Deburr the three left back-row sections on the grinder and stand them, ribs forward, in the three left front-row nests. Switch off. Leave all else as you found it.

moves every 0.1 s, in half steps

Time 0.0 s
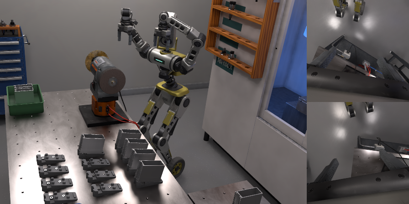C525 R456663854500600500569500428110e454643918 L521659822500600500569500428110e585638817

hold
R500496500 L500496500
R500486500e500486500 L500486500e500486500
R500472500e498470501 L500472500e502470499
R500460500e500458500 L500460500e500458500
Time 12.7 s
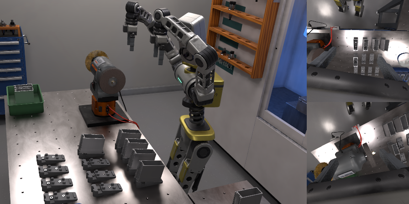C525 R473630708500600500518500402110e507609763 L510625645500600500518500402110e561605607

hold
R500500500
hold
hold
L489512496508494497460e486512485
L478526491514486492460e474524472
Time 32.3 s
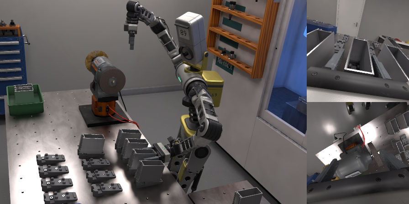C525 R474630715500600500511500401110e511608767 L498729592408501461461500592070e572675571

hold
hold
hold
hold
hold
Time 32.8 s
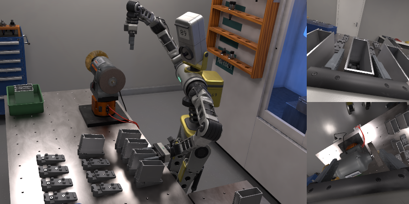C525 R474630715500600500511500401110e511608767 L498729592408501461461500592070e572675571

hold
hold
hold
hold
hold
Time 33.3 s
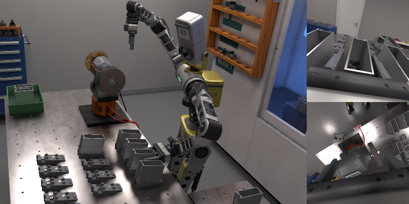C525 R474630715500600500511500401110e511608767 L498729592408501461461500592070e572675571

hold
hold
L500500500500500500460
L500500500500500500460
L500500500500500500460
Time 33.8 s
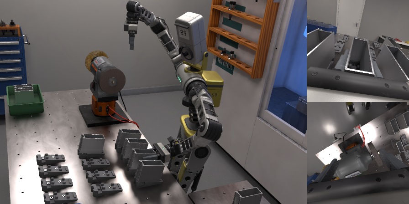C525 R474630715500600500511500401110e511608767 L498729592408501461461500592043e572675571

L500500500500502500490
L500500500500502500490
L500500500500500500490
L500488500
L501464502
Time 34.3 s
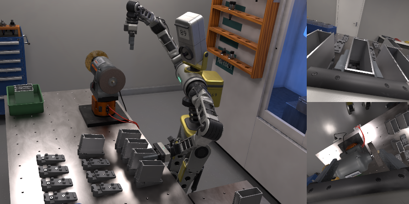C525 R474630715500600500511500401110e511608767 L498729592408501462462500592044e572674571

L488436501493504500500
L466416501482512499500
L446408498476518498500
L438410501473522498500
L434418512472524499500
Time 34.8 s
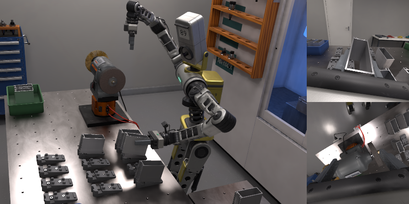C525 R474630715500600500511500401110e511608767 L488708592404498473473515595044e584663572

L432432526470526500500
L431448542470526500500
L429462556473528500500
L429472566476528501500
L432478569476528501500
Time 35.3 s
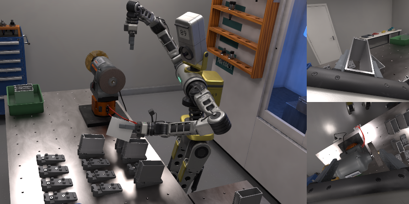C525 R474630715500600500511500401110e511608767 L468695606400494501498541591044e579665571

L431478572474530502500
L431478572474530502500
L433480571476528501500
L433480571476528501500
L433480571474530502500
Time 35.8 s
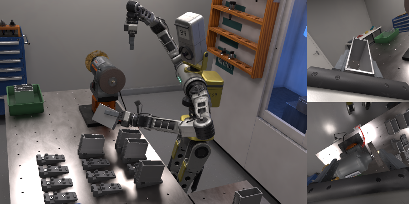C525 R474630715500600500511500401110e511608767 L452690623404496526519559578044e564673571

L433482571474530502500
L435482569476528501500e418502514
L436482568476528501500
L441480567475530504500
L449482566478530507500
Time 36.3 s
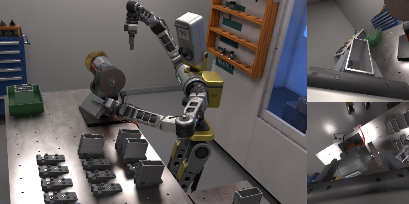C525 R474630715500600500511500401110e511609767 L434684643416504554537577552044e543675575

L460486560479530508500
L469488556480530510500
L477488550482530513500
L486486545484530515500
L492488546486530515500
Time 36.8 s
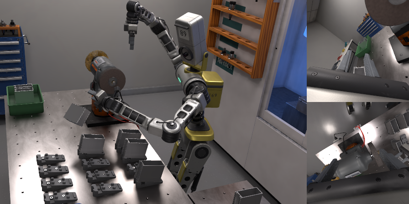C525 R474630715500600500511500401110e511609767 L428681657434507575539588527034e530688584

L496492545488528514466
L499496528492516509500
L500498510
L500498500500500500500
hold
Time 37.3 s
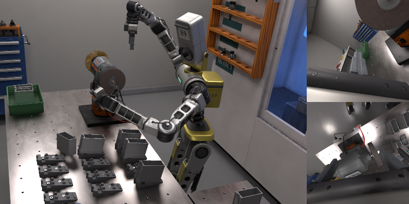C525 R474630715500600500511500401110e511609767 L427680662441507581536591519000e524691589

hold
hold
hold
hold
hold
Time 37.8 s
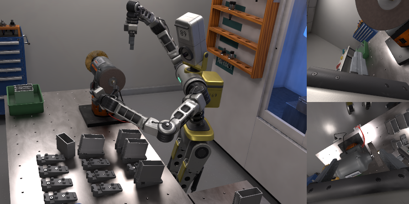C525 R474630715500600500511500401110e511609767 L427680662441507581536591519000e524691589

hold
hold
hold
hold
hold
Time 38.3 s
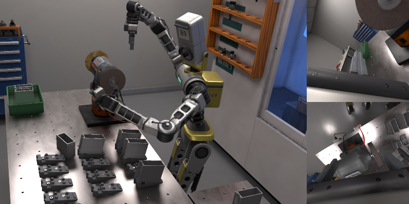C525 R474630715500600500511500401110e511609767 L427680662441507581536591519000e524691589

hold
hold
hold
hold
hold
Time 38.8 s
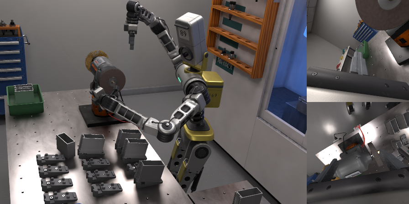C525 R474630715500600500511500401110e511609767 L427680662441507581536591519000e524691589

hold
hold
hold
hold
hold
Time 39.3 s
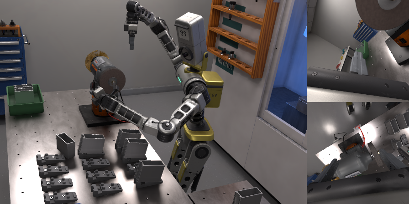C525 R474630715500600500511500401110e511609767 L427680662441507581536591519000e524691589

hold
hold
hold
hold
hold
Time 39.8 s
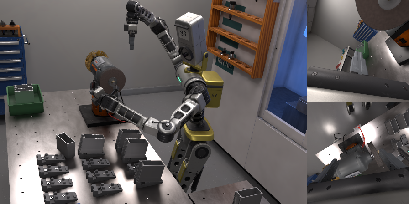C525 R474630715500600500511500401110e511609767 L427680662441507581536591519000e524691589

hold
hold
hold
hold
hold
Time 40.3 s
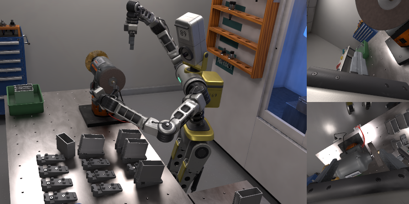C525 R474630715500600500511500401110e511609767 L427680662441507581536591519000e524691589

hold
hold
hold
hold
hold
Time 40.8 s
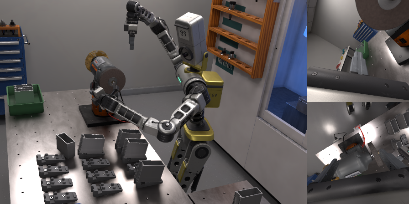C525 R474630715500600500511500401110e511609767 L427680662441507581536591519000e524691589

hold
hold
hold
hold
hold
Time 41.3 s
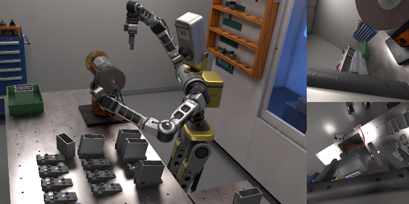C525 R474630715500600500511500401110e511609767 L427680662441507581536591519000e524691589

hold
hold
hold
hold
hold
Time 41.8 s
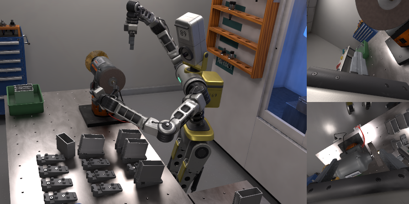C525 R474630715500600500511500401110e511609767 L427680662441507581536591519000e524691589

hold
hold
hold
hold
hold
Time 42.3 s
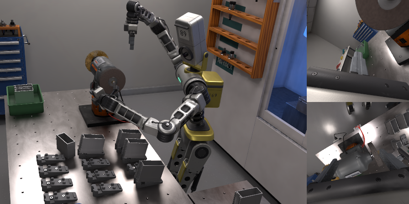C525 R474630715500600500511500401110e511609767 L427680662441507581536591519000e524691589

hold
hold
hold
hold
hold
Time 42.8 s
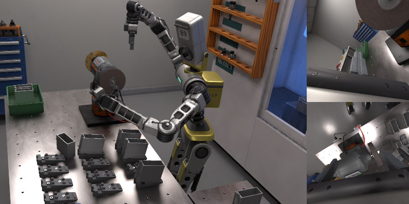C525 R474630715500600500511500401110e511609767 L427680662441507581536591519000e524691589

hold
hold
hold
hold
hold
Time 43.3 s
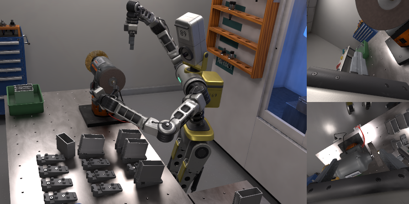C525 R474630715500600500511500401110e511609767 L427680662441507581536591519000e524691589

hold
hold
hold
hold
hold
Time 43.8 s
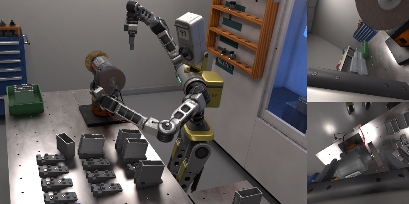C525 R474630715500600500511500401110e511609767 L427680662441507581536591519000e524691589

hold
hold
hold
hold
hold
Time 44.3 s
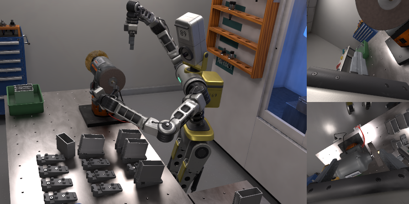C525 R474630715500600500511500401110e511609767 L427680662441507581536591519000e524691589

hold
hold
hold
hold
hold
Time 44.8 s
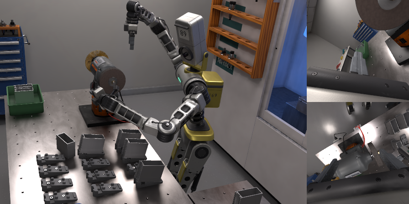C525 R474630715500600500511500401110e511609767 L427680662441507581536591519000e524691589

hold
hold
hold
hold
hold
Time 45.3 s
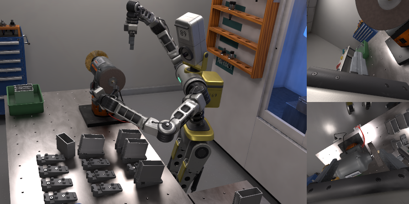C525 R474630715500600500511500401110e511609767 L427680662441507581536591519000e524691589

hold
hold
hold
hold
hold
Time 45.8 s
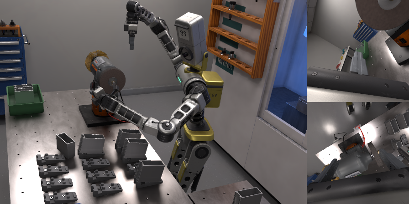C525 R474630715500600500511500401110e511609767 L427680662441507581536591519000e524691589

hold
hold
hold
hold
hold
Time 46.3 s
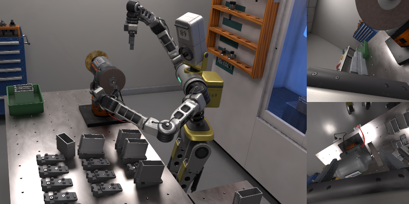C525 R474630715500600500511500401110e511609767 L427680662441507581536591519000e524691589

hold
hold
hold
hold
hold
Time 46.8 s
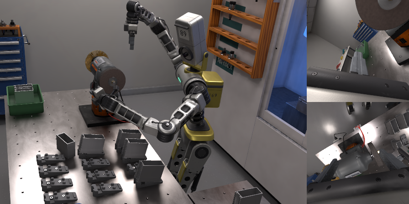C525 R474630715500600500511500401110e511609767 L427680662441507581536591519000e524691589

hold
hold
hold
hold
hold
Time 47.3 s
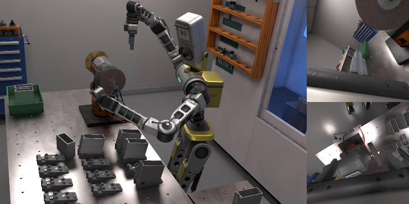C525 R474630715500600500511500401110e511609767 L427680662441507581536591519000e524691589

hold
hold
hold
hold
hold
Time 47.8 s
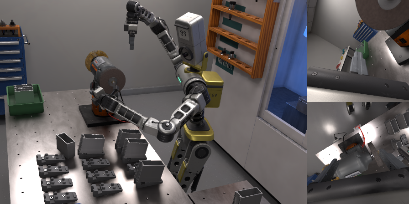C525 R474630715500600500511500401110e511609767 L427680662441507581536591519000e524691589

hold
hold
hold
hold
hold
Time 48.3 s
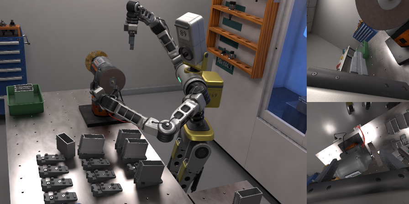C525 R474630715500600500511500401110e511609767 L427680662441507581536591519000e524691589

hold
hold
hold
hold
hold
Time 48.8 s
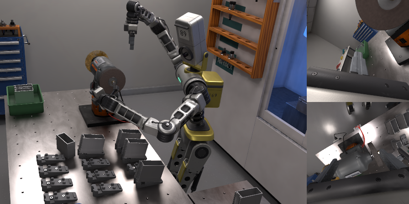C525 R474630715500600500511500401110e511609767 L427680662441507581536591519000e524691589

hold
hold
hold
hold
hold
